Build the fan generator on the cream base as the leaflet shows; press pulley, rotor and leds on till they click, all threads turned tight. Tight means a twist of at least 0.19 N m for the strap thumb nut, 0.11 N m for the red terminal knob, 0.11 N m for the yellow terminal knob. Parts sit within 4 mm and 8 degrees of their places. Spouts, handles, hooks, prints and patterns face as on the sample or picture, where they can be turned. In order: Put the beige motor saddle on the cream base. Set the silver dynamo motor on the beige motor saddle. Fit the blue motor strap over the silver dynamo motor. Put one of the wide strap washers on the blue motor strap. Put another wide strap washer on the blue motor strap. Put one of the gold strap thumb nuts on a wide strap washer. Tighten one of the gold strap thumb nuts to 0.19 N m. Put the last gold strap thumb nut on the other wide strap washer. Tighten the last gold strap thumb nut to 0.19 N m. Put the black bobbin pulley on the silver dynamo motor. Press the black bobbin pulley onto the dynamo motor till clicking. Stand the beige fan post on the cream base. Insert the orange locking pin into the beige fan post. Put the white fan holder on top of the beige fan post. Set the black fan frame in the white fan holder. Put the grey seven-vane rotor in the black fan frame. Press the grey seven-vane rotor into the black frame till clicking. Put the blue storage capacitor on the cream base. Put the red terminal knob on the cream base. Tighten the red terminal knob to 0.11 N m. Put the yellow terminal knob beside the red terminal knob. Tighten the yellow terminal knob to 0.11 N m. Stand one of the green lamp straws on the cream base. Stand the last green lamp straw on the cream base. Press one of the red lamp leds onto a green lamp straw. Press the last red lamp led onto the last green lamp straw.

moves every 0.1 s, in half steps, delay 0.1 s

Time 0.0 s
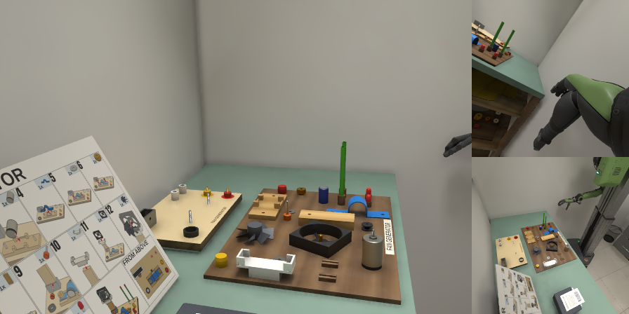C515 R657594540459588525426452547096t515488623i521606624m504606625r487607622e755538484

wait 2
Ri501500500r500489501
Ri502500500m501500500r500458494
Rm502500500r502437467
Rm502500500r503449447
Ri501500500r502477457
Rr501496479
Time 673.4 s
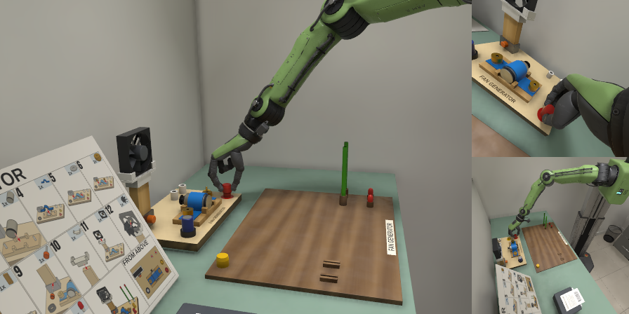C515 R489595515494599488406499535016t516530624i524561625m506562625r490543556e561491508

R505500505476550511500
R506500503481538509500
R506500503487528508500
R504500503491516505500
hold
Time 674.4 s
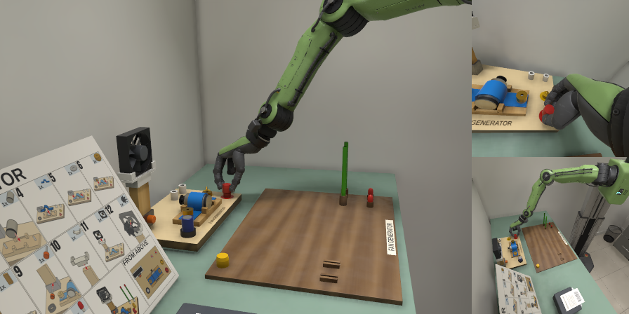C515 R489595515481596478422499563018t516529624i525562625m506562625r490543556e561490509

R500500498503490496500t500497500i499503500m500503500
R498500498507482495500t500496500i500504500m500504500
R496498497511472491500i499507500m500506500r500498504
R496498497518462490500i499505500r500497506
R497498495522450489500t499499500r500497507
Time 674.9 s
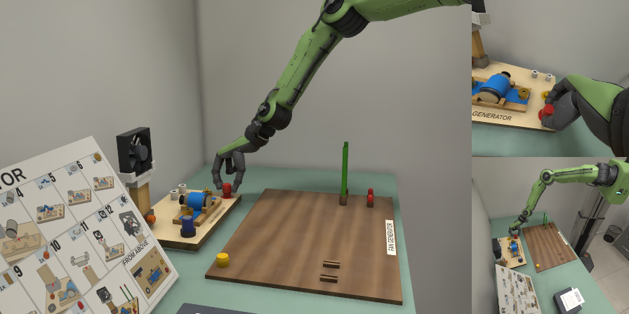C515 R490595515489598481413500550029t516524624i524569625m506568625r490542558e561490508

R497500495525442491500r500499506
R497500495521440493500
R499500496517440494500
R500500498514438498500r500500501
R500500498514436502500
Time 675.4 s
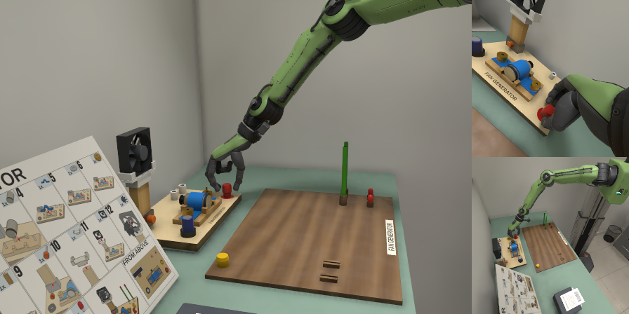C515 R489595515501600499400501495031t515524624i523570625m506570625r490540565e563494509

R501500496517436506500
R503500494523434509500
R505500495525434512500
R505500497522436513500
R506500499522436517500
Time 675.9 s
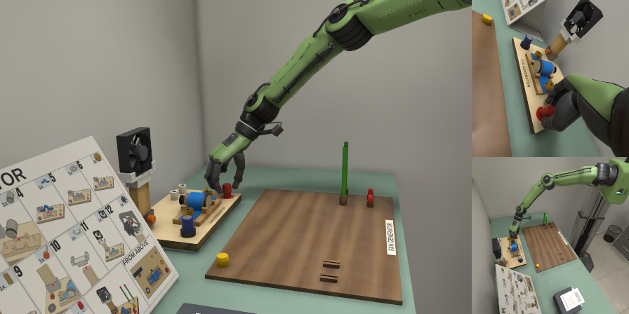C515 R489595515491599514416500446031t515524624i523570625m506570625r490540566e565499509

R506500499520436519500
R506502501519438521500
R506502501517442525500
R506502501513452524500
R506500501509462521500
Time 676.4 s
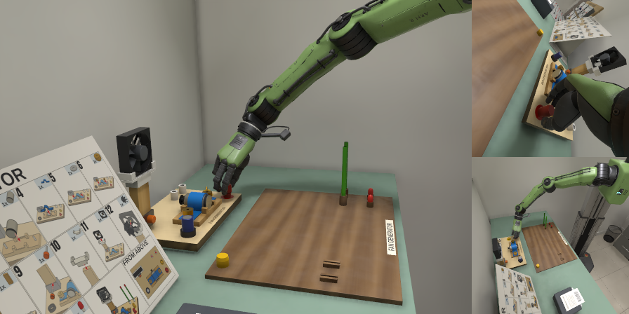C515 R490595515464592517456500410031t515524624i523570625m506570625r490540566e567505509

R506500501508472517500
R504500499506480513500t500504500i500496500m500497500
R502500498503490506500t500505500m500496500
Ri500496500
Rt500504500i500496500m500496500
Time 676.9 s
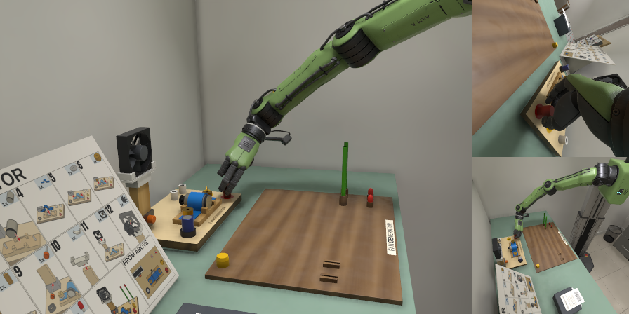C515 R490595515450586514474500403025t515527624i523567625m506567625r490540566e568508508

R500500500500502498500t500499500i500496500m500496500
R500500500499508496500i500495500m500496501
R498498500497514492500i500495500m500499500
R498498500496522487500t501507498i500498499m500499499
R496498499492530483500t501515497i499495498m500496498r500500498
